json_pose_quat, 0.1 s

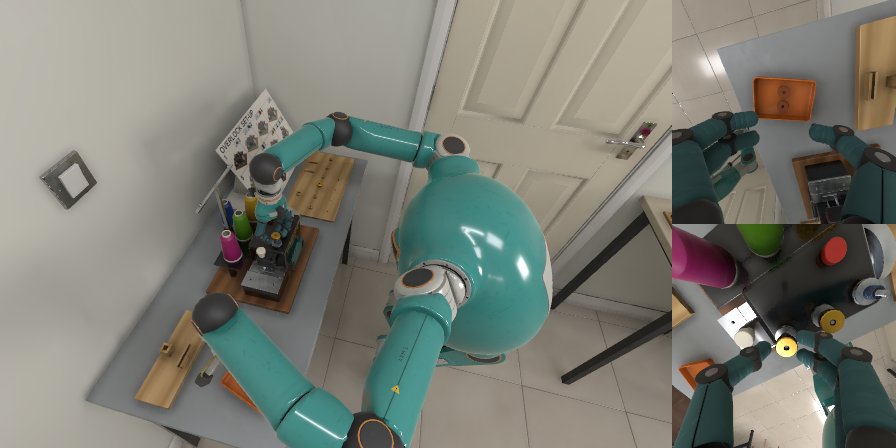R 494 92 191, 1 0 -100, -40 -91 0, 27, tips 0 -23 146, 12 22 146, -12 22 146. L 422 433 170, 1 1 -100, 98 -21 0, 50, tips 0 34 131, 12 -33 132, -12 -33 132. Base. Camera 179 618 918, 17 -64 -75, -95 -30 4
{"right": {"position": [0.494, 0.092, 0.191], "rotation": [0.000, -0.978, 0.207, -0.006], "gripper": 0.027, "thumb": [0.000, -0.023, 0.146], "index": [0.012, 0.022, 0.146], "middle": [-0.012, 0.022, 0.146]}, "left": {"position": [0.422, 0.433, 0.170], "rotation": [0.001, -0.779, -0.627, -0.005], "gripper": 0.050, "thumb": [0.000, 0.034, 0.131], "index": [0.012, -0.033, 0.132], "middle": [-0.012, -0.033, 0.132]}, "base": [0.000, 0.000, 0.000]}

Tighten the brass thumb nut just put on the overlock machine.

{"right": {"position": [0.494, 0.092, 0.190], "rotation": [0.001, -0.978, 0.209, -0.006], "gripper": 0.025, "thumb": [0.000, -0.021, 0.146], "index": [0.012, 0.020, 0.146], "middle": [-0.012, 0.020, 0.146]}, "left": {"gripper": 0.049, "index": [0.012, -0.033, 0.131], "middle": [-0.012, -0.032, 0.131]}}
